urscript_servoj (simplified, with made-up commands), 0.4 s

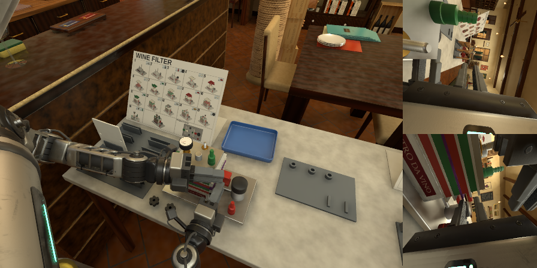R joints 6 9 -56 93 -84 -26 5, 433 88 98, 86 51 0, 0 0 100, 21. L joints 1 46 -40 128 -21 -19 140, 414 74 188, 79 -61 -11, 2 -14 99, 14. Torso joints 473. Base. Camera 192 -179 662, 40 59 -70, 82 -57 -1
right: servoj([0.0997, 0.1619, -0.9841, 1.6162, -1.4727, -0.4469, 0.0804])
right: rq_move(207)
left: servoj([0.0201, 0.7957, -0.7063, 2.2394, -0.3684, -0.3301, 2.4369])
left: rq_move(223)
set_torso([0.473])
set_base([0.000, 0.000, 0.0000])

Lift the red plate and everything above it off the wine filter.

right: servoj([0.0996, 0.1620, -0.9842, 1.6159, -1.4742, -0.4478, 0.0819])
left: servoj([-0.5894, 0.3853, -0.2525, 2.2420, -0.7456, 0.0029, 2.4362])
set_base([0.000, 0.000, -0.0001])
